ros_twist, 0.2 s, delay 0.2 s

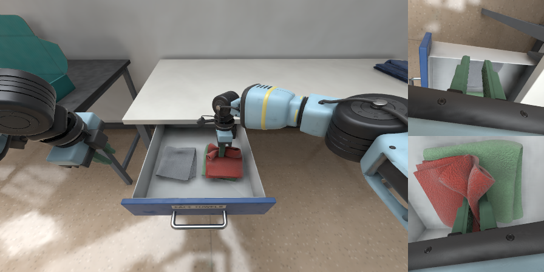R 582 -70 729, -19 1 -98, 98 2 -19, 11. L 460 263 872, 26 0 -97, 97 1 26, 20. Base. Head 0 46. Camera 232 0 1184, 70 0 -72, 0 -100 0

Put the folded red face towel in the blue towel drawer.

right_twist: {linear: {x: 0.015, y: 0.000, z: -0.011}, angular: {x: 0.00, y: 0.03, z: 0.01}}
right_gripper: {position: 0.005}
left_twist: {linear: {x: 0.000, y: 0.000, z: 0.000}, angular: {x: 0.00, y: 0.00, z: 0.00}}
left_gripper: {position: 0.020}
cmd_vel: {linear: {x: 0.000, y: 0.000}, angular: {z: 0.00}}
head: {pan: 0.00, tilt: 0.00}
